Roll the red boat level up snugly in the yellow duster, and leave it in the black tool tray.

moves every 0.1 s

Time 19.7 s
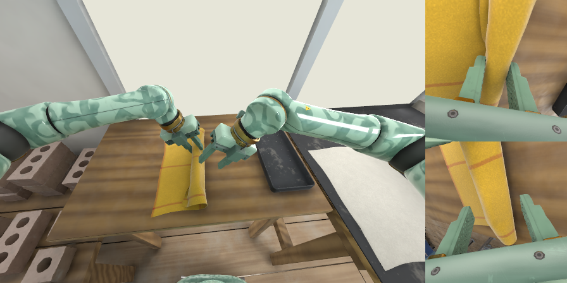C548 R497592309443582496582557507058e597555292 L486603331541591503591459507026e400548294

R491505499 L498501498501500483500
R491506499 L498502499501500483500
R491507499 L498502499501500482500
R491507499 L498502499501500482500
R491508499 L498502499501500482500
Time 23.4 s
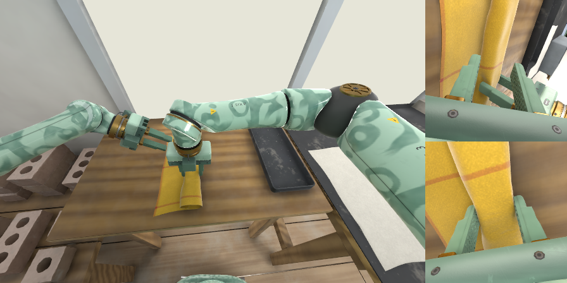C548 R483606308497600500600503507043e555540303 L463594329582557506557418505038e375560267

hold
hold
hold
R500498499 L500500499500500501524
R500489499 L502500499500500504500
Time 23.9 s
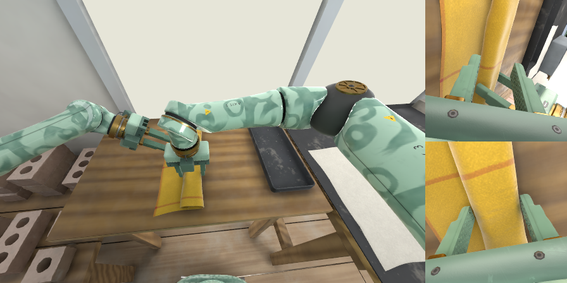C548 R483606308500600500600500507058e554539303 L463594329581558506557418505038e375559267

R501480500500500501484 L504499500500500507500
R506477500499500506500 L506499500499500512500
R512478500499500513500e538505500 L507499499499500516500
R516483501499500517500 L509499500499500517500
R517489501498500518500 L508498500498500518500
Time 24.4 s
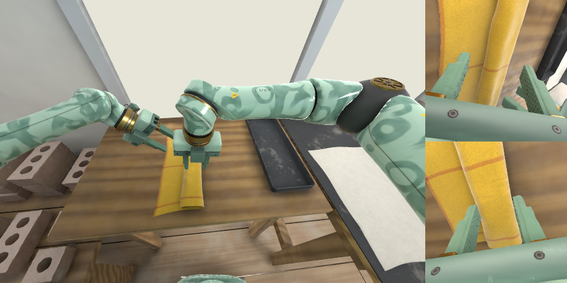C548 R486595308486599500599514507042e568538303 L465594330568573505573431505062e379554274

R516492501498499518500 L507498500498500518500e516480523
R517491500499499518500 L507498500499500518500
R518491500499500518500 L508498500499500518500
R517491500498500518500 L509499500499500518500
R513492501499500514500 L512502501499500517500
